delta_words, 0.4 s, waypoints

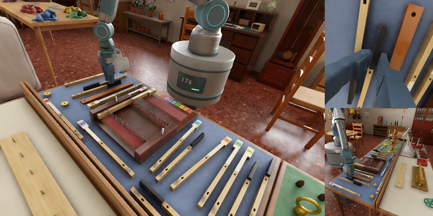R -232 437 781, 4 100 -4, 71 -6 -71, 15. Base. Camera 1196, 6 60 80, 100 -10 0

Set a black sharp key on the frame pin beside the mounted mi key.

R down 16 tipnear 3 tipright 3 B500500500
